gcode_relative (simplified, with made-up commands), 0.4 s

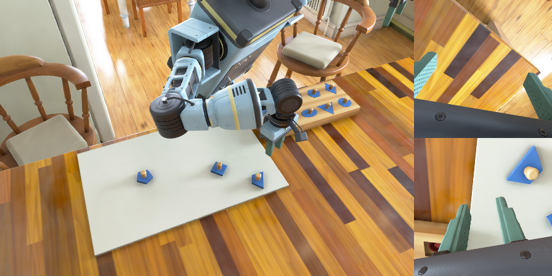R 458 -328 95, 0 1 -100, -7 -100 -1, 33. L 463 400 245, 0 0 -100, 0 100 0, 110. Base. Camera 748 -935 853, -46 49 -74, 73 68 0

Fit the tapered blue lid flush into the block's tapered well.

T1 G91 G1 X6.1 Y-65.3 Z-17.0 A-0.2 B-0.3 C0.5 S33.1
